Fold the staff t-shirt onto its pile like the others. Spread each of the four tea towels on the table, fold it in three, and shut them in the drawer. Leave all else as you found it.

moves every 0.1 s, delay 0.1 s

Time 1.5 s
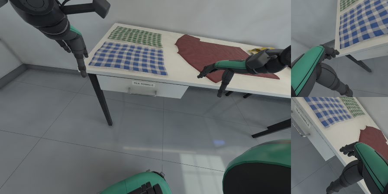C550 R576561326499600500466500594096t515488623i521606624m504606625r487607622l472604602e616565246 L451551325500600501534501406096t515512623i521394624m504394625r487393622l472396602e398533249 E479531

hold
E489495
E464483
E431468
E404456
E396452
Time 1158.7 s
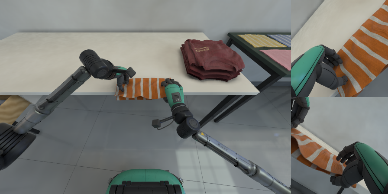C552 R522590331488564576490423563036t516520624i521570625m504572624r487572621l472573609e600585230 L472586337501600504477504403035t515479624i521428625m504428625r488427621l473425609e402570263 E500535

R500496496t500507499i500498500r500495500l500495500
R500495498i500500501m500497501r500495500l500495500
R500496498t499501500i500499500r500496500l500496500
R501496498i500498500m500497500r500497500l500497500
R501496498t500504500i500497500m500497500r500497500l500497500 Lm500499500
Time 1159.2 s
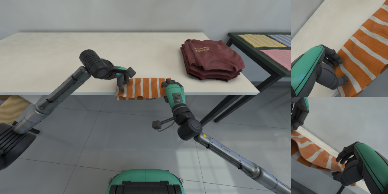C552 R522588329488564576490423563024t515528623i521566625m504568625r487565621l472567609e601584229 L472586336501600504477504403035t515479624i521428625m504428625r488427621l473425609e402570263 E500535

R501496498t500498501i500502500m500501500r500504500l500504500
R500497498i500503500
R500497499
R500497499i500501501
R500497499
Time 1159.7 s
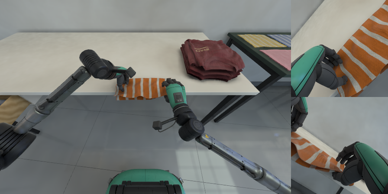C552 R522586329488564576490423563028t515526624i521569625m504568625r487569621l472570609e602584229 L472586336501600503477503403035t515479624i521428625m504428625r488427621l473425609e402570263 E500535

R500498499
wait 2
Lm500499501
hold
Rt500502500i500496499m500498500r500497500l500497500
R500501499t500504500i500494499m500496500r500495500l500495500
R500502498i500495500l500495500
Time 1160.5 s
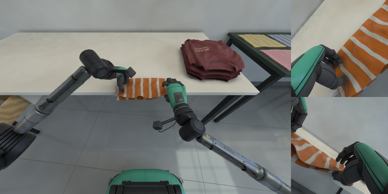C552 R522586328488564576490423563024t515527624i521565625m504567625r487566621l472568609e602584229 L472586336501600503477503403035t515479624i521428625m504428625r488427621l473425609e402570263 E500535

R500502498t500504500i500496500m500496500r500495500l500495500
R500502498t500503500i500496500m500496500r500495500l500495500
R500503498t500503500i500495500m500496500r500495500l500495500
R500503498t500503500m500496500r500495500l500495500
R500502498t500504500i500496500m500496500r500495500l500495500e502499500
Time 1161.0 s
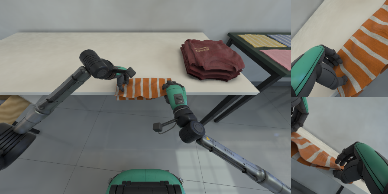C552 R522587327488564576490423563012t515532624i521558625m504561625r487558622l472560609e602584228 L472586336501600503477503403035t515479624i521428625m504428625r488427621l473425609e402570263 E500535

R500502498i500495500m500496500r500495500l500495500e502498500
Rt500504500i500495500m500496500r500495500l500495500e501499500 Lm500500501
Rt500504500i500495500m500496500r500495500l500495500
Rt499504500i500495500m500496500r500495500l500495500
R500500500t499504500i500495499m500495500r500495500l500495500 Lm500499501
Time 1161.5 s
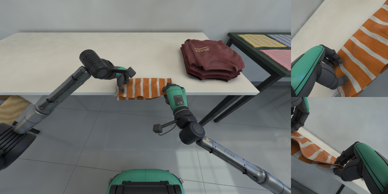C552 R522588326488564576490423563002t515537624i521553626m504555625r487551622l472552609e602583228 L472586336501600504477504403035t515479624i521428625m504428626r488427621l473425609e402570263 E500535

Rt500505500i500494498m500495500
Rt500507500m500495500
Rt500503499m500494499
Rt502517494i499492497m500495497
Rt504530487i498485494m501491495 Lt500502500i500499500m500498500r500499500
Rt505540479i497479490m501489493 L500500500t500508500i500493500m500492500r500494500l500494500
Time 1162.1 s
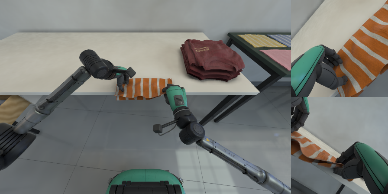C552 R522588326488564576490423563000t515537625i522550626m504551626r487547622l472549609e602583228 L472586336501600504477504403035t515479624i521428625m504428626r488427621l473425609e402570263 E500535

Rt505539480i496480490 L500496499500500500500t500516500i500488500m500484500r500488500l500489500
L500488499t500523499i500484500m500477499r500485500l500487500
Ri496479490 L500479499502500500500t500519500i500483500m500477499r500483500l500487498
L500479499504499499500t500515500i500482500r500486500l500488496
L500486496507499498500i500490500m500493500r500487500l500490496
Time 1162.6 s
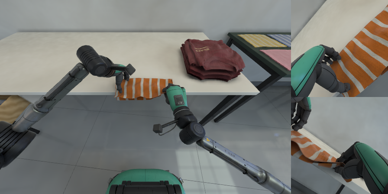C552 R522587326488564576490423563000t513540625i522551626m501551626r487547622l472549609e603583227 L472581336501600505477505403083t515503624i521408626m504401625r488408622l472408608e402569264 E500535

Rt506537481 L500494492511499497500i500494500l500493496
L499498487513498497500
L498500483514498497500
L498500480515498497500
L499501479515498497500e481501472
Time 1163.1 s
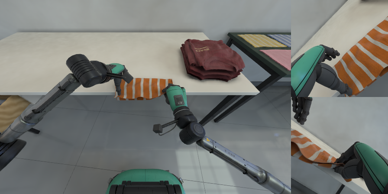C552 R522588326488564576490423563000t514540625i522550626m501551626r487547622l472549609e603583227 L471578332505597523480524405095t515508624i521398625m504398625r488398622l472399604e396571257 E500535

L499501480515498497500
L499502484515499497500
L499503487514499497500
L499506490514499498500
L499511491515498498500
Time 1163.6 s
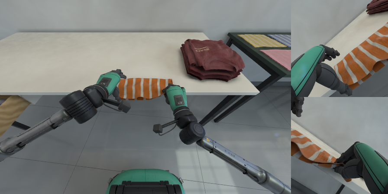C552 R522588326488564576490423563000t514540625i522550626m501551626r487547622l472549609e603583227 L471578324509587548485549414095t515508624i521398625m504398625r488398622l472399603e388571243 E500535

L499516492515499498500
L499520493515499497500
L499522495514499498500
L499522496513499498500
L499517498510499499500
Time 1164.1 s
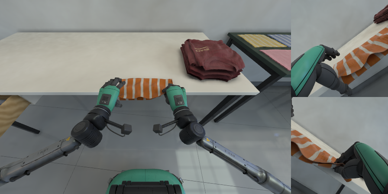C552 R522588326488564576490423563000t514540625i522550626m501551626r487547622l472549609e603583227 L471587320511570571489571431095t515508624i521398625m504398625r488398622l472399603e388576227 E500535

L500511499507499499500
L500505500
hold
hold
L500501502
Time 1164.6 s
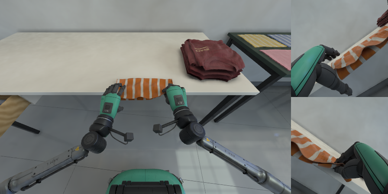C552 R522588326488564576490423563000t514540625i522550626m501551626r487547622l472549609e603583227 L470591320511564576491577437095t515508624i521398625m504398625r488398622l472399603e389577224 E500535

L500503504
L501505508
L502506511e504504508
L503506515
L503504516
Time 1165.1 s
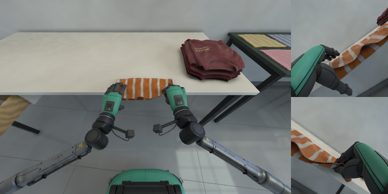C552 R522587326488564576490423563000t514540625i522550626m501551626r487547622l472549609e603583227 L471593325511564576491577437095t515508624i521398625m504398625r488398622l472399603e391579227 E500535

L502501517
L501500517
L502500517
L502500516
L501499511
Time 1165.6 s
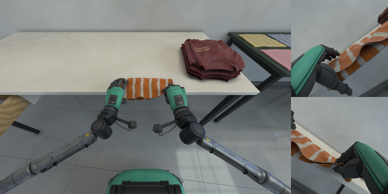C552 R522587326488564576490423563000t514540625i522550626m501551626r487547622l472549609e603583227 L472594333511564576491577437095t515508624i521398625m504398625r488398622l472399603e394582232 E500535

L500499507
L500500503
hold
hold
L500499498t500497500i500503500m500504500r500503500l500517506
L500499497t500491500i500508500m500509500r500509500l500523506
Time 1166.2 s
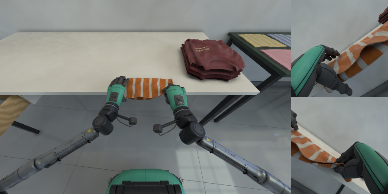C552 R522587326488564576490423563000t514540625i522550626m501551626r487547622l472549609e603583227 L472594335511564576491577437095t515508624i521398625m504398625r488398622l472399603e395582233 E500535

L500499496t500488500i500511500m500513501r500512500l500523504
L500498496t500489500i500511500m500513501r500512500l500514501
L499497495t500488500i500511500m500512500r500512500l500504500
L499497495t500488500i500511500m500512500r500512500l500504500
L500497495t500489500i500511500m500512500r500512500
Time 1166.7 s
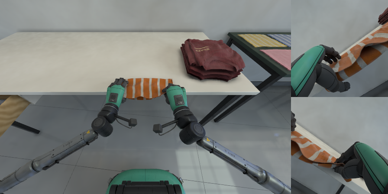C552 R522587326488564576490423563000t514540625i522550626m501551626r487547622l472549609e603583227 L472593333511564576491577437061t515491625i521415626m504416625r488416622l472426609e394582231 E500535

L500497495t500490500i500511500m500512500r500512500
L500496495t500490500i500511500m500506500r500507500
L500496495t500492500i500506500m500506500r500505500
L500496495t500495499i500504499m500503499r500506500l500503500
L499496495t501480495i500511497m500508498r500508500l500506500e495495500
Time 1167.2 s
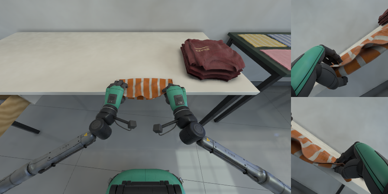C552 R522587326488564576490423563000t514540625i522550626m501551626r487547622l472549609e603583227 L472591331511564576491577437036t515480625i521430626m504429626r488429622l472429609e393581230 E500535

L499495495t501487497i500508498m500505499r500507500l500506500
L500495496t500497500i500502500m500503500
L500495497t500501501i500499501m500501501r500504500l500504500
L500496497t500501500i500501500m500502500
L499496497t500501500i500502500r500503500l500503500
